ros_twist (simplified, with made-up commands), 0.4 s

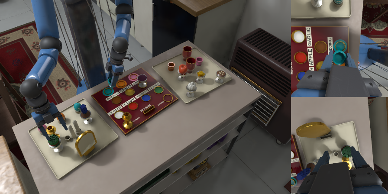R 541 -489 137, 34 -1 -94, -2 -100 0, 70. L 398 -118 86, -6 -33 -94, -98 19 0, 40. Base. Camera 1229 -521 1029, -51 38 -77, 62 78 -2

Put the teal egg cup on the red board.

right_twist: {linear: {x: -0.017, y: -0.057, z: -0.026}, angular: {x: 0.01, y: 0.00, z: 0.04}}
right_gripper: {position: 0.070}
left_twist: {linear: {x: -0.020, y: -0.062, z: -0.035}, angular: {x: 0.01, y: 0.02, z: -0.14}}
left_gripper: {position: 0.035}
cmd_vel: {linear: {x: 0.000, y: 0.000}, angular: {z: 0.000}}
